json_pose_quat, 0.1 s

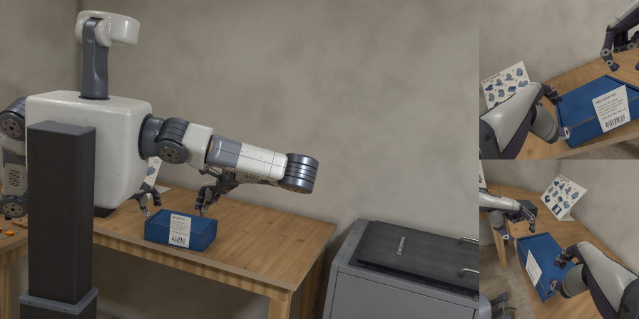R 413 -229 1002, -7 30 -95, 86 50 9, 27, tips 15 26 124, 24 68 125, 6 69 125, -10 40 66, -21 39 59. L 417 -53 971, 36 -30 -88, -92 7 -40, 54, tips 15 -13 124, 24 -82 125, 6 -82 125, -10 -40 66, -22 -39 60. Base. Camera -1173 -608 1630, 95 16 -26, 19 -98 10
{"right": {"position": [0.413, -0.229, 1.002], "rotation": [0.104, -0.489, -0.858, -0.114], "gripper": 0.027, "thumb": [0.015, 0.026, 0.124], "index": [0.024, 0.068, 0.125], "middle": [0.006, 0.069, 0.125], "ring": [-0.010, 0.040, 0.066], "little": [-0.021, 0.039, 0.059]}, "left": {"position": [0.417, -0.053, 0.971], "rotation": [0.039, -0.639, 0.731, -0.237], "gripper": 0.054, "thumb": [0.015, -0.013, 0.124], "index": [0.024, -0.082, 0.125], "middle": [0.006, -0.082, 0.125], "ring": [-0.010, -0.040, 0.066], "little": [-0.022, -0.039, 0.060]}, "base": [0.000, 0.000, 0.000]}

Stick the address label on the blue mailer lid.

{"right": {"position": [0.407, -0.211, 1.000], "rotation": [0.137, -0.590, -0.782, -0.147], "gripper": 0.013, "thumb": [0.016, 0.033, 0.122], "index": [0.023, 0.065, 0.124], "middle": [0.006, 0.066, 0.124], "ring": [-0.010, 0.040, 0.064], "little": [-0.021, 0.039, 0.058]}, "left": {"position": [0.420, -0.074, 0.959], "rotation": [0.009, -0.637, 0.735, -0.234], "gripper": 0.055, "thumb": [0.015, -0.012, 0.124], "little": [-0.021, -0.040, 0.059]}}
